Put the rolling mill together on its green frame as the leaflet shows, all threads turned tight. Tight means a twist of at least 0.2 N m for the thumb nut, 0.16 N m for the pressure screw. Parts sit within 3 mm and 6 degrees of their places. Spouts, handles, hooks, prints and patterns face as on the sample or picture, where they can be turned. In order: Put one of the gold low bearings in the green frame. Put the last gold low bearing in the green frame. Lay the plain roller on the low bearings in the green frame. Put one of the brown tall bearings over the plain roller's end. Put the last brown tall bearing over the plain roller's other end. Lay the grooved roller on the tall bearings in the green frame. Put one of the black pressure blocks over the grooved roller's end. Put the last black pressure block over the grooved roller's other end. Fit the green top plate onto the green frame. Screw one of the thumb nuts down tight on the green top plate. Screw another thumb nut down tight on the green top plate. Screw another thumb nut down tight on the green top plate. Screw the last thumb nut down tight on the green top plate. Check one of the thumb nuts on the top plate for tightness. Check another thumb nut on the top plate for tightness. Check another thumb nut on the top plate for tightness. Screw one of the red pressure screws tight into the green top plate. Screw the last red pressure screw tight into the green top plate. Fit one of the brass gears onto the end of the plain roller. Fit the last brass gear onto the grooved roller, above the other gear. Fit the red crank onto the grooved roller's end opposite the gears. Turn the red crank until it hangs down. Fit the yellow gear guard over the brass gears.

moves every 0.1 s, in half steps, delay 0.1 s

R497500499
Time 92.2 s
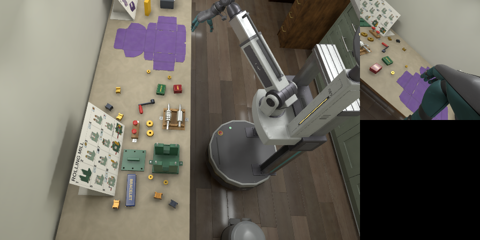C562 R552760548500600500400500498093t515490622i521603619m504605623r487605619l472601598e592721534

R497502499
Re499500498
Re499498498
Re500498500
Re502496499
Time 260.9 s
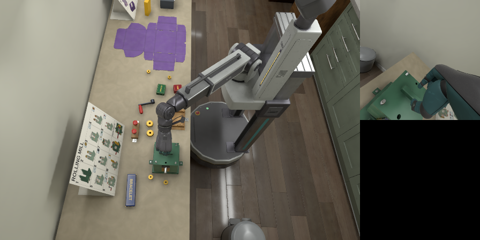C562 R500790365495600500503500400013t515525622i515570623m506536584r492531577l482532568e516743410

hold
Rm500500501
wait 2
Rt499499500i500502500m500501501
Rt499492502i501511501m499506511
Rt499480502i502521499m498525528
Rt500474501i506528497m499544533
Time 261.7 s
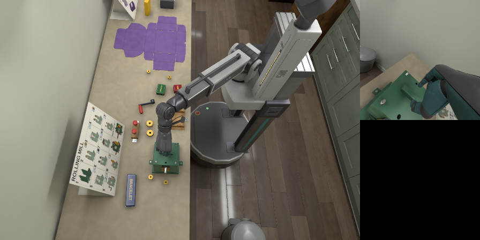C562 R500790365495600500503500400023t515520623i516577623m506540594r491531578l482532570e516743410

Rt501476499i507523496m501554523
Rt501483498i506513497m502543509
Rt500491498m501527500
Rm500512499
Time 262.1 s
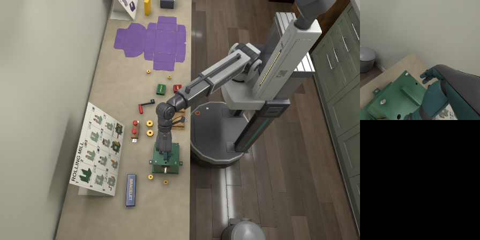C562 R500790365495600500503500400093t515492623i523603619m506598624r491531578l482532570e516743410

hold
R495498510498498501500t500503500i500497501m500495500
R493492523499498503500t500506500i500494502m500490500
R488490548499498504500t500509500i500491503m500488500
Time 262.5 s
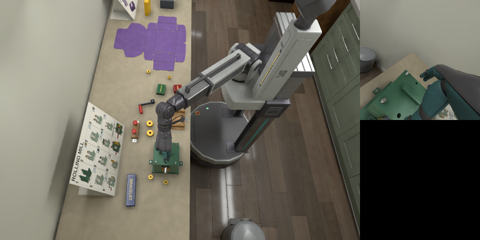C562 R500790366495600499504500400093t515492622i524602620m506602623r491531578l482532570e516743410

R484490575502498506500t500510500i500490502m500489500
R479496597502498506500t500511500i500490502m500489500
R477504609504498505500t500511500i500490501m500489500
R475512609505498503500t500510500i500490501m500489500
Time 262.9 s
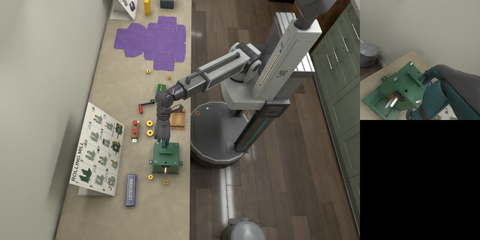C562 R497788383491600500505500400068t515505622i524589623m506587623r491531578l482532570e516742423

R475514609505498503500t500508500i500490500m500489500
R475516611505500503500t500506500i500490500m500495500
R475518611507500502500t500506500i500496500m500496500
R475518611506502504500t500507500i500497500
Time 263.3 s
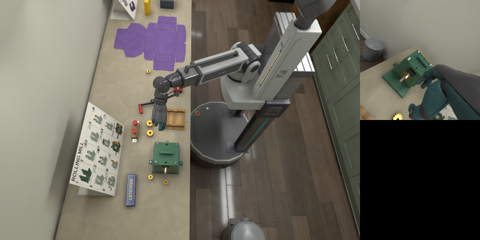C562 R492791406488599503506503400046t515515622i524577623m506576623r491531578l482532570e515744442

R475518611504504505500t500499500i500497500m500497500
R475518609504506505500t501511497i499489499m500491498r500499497l501500498
R475520609504506505500t500498500i500499500m501500500r500500499l500500501
R472522608504506505500t500501500
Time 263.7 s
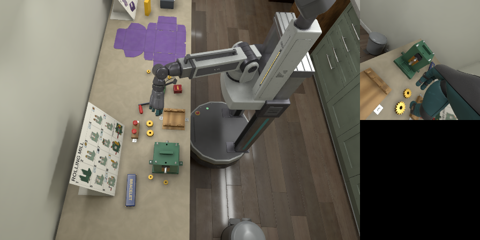C562 R487795429485599505503506400032t516522621i523570623m506570622r492531577l482532569e514746460

R470522609504506505500r500500501
R470522609504506505500t500501500m500502500l500501501
R470522609503506503500
R475522609504506501500
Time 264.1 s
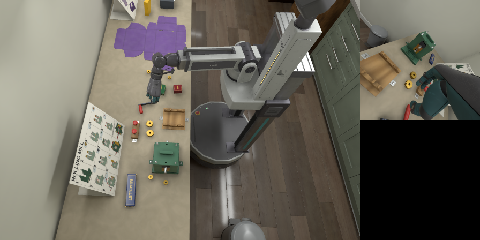C562 R482800452482598507498507400038t515521622i524574623m507574623r492531578l482532570e513750478

R479522610504504499500
R481524609503504497500
R480526612503502495500
R477526611503502495500
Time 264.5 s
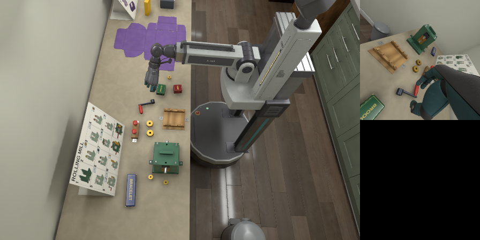C562 R478805475483598509495508400038t515521622i524574623m507574623r492531579l482532571e510754495

R473526610502500493500
R472528608501498491500
R472530608498496488500
R474534607496496489500
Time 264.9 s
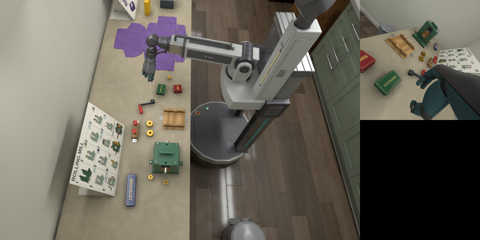C562 R474810498488599508497508400038t515521622i524574623m507574623r492531579l482532571e503758514

R474536607496496489500
R476544600494494489500
R477550590495494491500
R483550569496496493500
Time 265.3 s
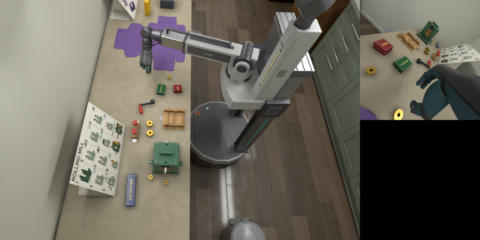C562 R470819520496600503501503400038t515521622i524574623m507574623r492531579l482532571e492765535

R488540546496496493500
R493526523
R496512508
R500504500500500500500
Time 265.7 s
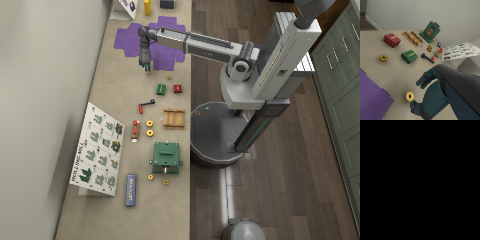C562 R468826528500600500503500400038t515521622i524574623m507574623r492531579l482532571e486773546

R500500500
hold
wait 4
R499500498
hold
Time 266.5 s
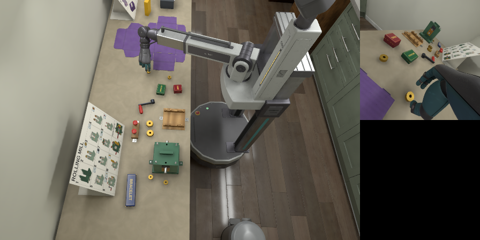C562 R468826528500600500503500400038t515521622i524574623m507574623r492531579l482532571e486774546

hold
hold
R498508501
R499516498
R501526497
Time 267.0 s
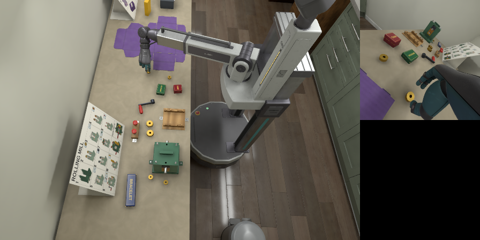C562 R468828528500600500503500400038t515521622i524574623m507574623r492531579l482532571e486774546

R501534497500502500500t500501500i500497500m500499500
R500536500t500505500i500496500m500496500
R498530501i500496500
R498520501t500503500m500499500r500500499
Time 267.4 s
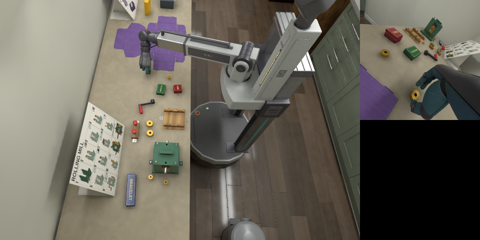C562 R468834528500600500502500400033t515524622i524571623m507572623r492531579l482532571e487780545

R500512500t500507498i500495499m500497499r500499497l501499498
R500506500t500499500i500499500m500501500r500500499l501500500
Rt500503500i500498500m500498500r500500499l501500500
Rt500506499i499496500m500497500r500499496l501500497
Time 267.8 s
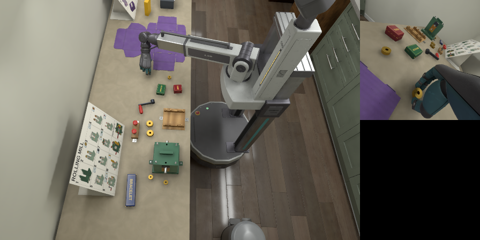C562 R469837528500600500502500400027t515527621i524568623m507570622r492531577l482532569e487782545

R498500501t501511498i499493499m499494499
Rt500499501i500498500m500499501r500500501l500501502
Rt500496501i501500500m500498501
Rm500497501
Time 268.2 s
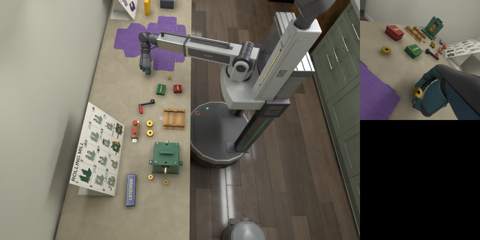C562 R468837528500600500502500400022t515530622i524566623m506567623r492530576l482532568e487782545

Rm500495500
Rt500499500m500494500l500500501
Rm500494500
Rt500503500i499499500m500499499
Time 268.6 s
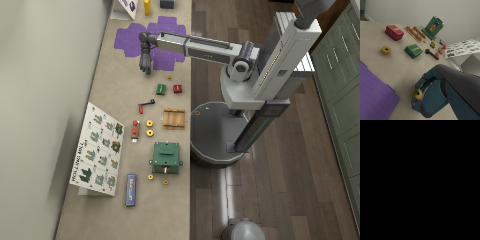C562 R468837528500600500502500400022t515526622i524566623m506562623r492531578l482532570e487782545

Rt500509498i499496499m500498498r500500497l501499498
R498498501t500508498i499497499m500499498r500499496l502499496
R498492501i500497500m500496499r500499496
R500484500t500507499i500497500m500495499r500499496l502499496
